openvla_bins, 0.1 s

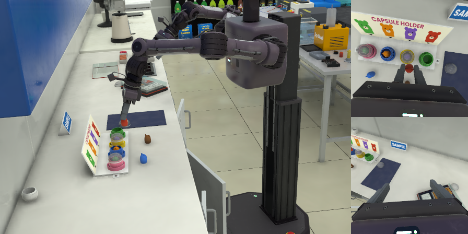R -112 -318 2208, -65 76 -1, -50 -41 76, 110. L -208 -7 1776, -29 90 32, -15 -38 91, 24. Base. Camera 1664, -6 -92 -39

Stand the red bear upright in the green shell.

128 128 128 128 128 128 255 119 125 144 127 132 128 41 128 128 128
